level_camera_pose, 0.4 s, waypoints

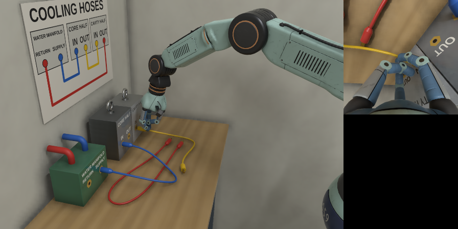R -87 507 994, -23 97 6, -94 -24 25, 7, tips 0 23 115, 5 -2 143, -6 -2 143. Base. Camera 565, 0 41 91, 100 0 0
R478627498477597506406476525007t500500500i500500500m500500500 B500500500

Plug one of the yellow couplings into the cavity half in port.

R474626499477597506406476525015t500500498i485509493m516508493
